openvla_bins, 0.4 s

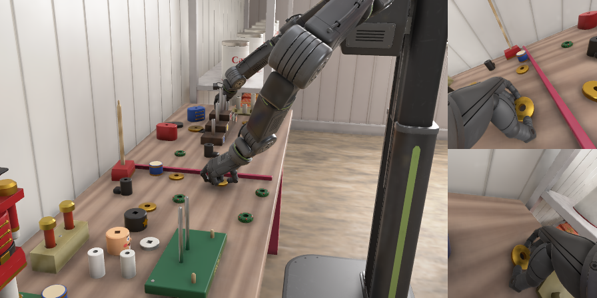R -25 -153 1903, -17 94 29, -32 -33 89, 25, tips 13 14 90, 13 64 91, 5 38 54, -8 35 48, -18 34 44. L -11 93 1212, 0 77 64, 100 2 -2, 24, tips 14 -14 91, 13 -64 91, 6 -38 54, -9 -35 48, -18 -34 44. Base. Camera 507, 1 -94 -34

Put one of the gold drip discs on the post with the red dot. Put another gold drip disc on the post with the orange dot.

127 128 127 115 115 163 30 128 128 128 128 128 128 128 128 128 128 128 128 128 128 128 128 128 128 128 128 128 28 128 128 128 128 128 128 128 128 128 128 128 128 128 128 128 128 128 128
